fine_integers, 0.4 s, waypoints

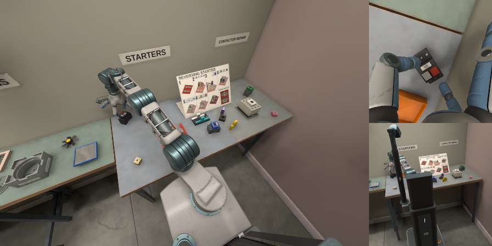R 722 287 96, 7 12 -99, 88 -47 0, 60, tips 0 -40 157, 124 0 138, 0 40 157, -124 0 138. Base. Camera 10 132 697, 58 -25 -78, -40 -92 0
72196,28697,9576,-26295,-15782,-1888,6021,0,-3957,15713,12379,0,13836,0,3965,15713,-12390,0,13826,0,0,0

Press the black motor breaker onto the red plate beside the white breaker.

72277,28794,7207,-26288,-15782,-1778,4240,0,-2857,15713,12407,0,13862,0,2864,15713,-12406,0,13799,1,0,1
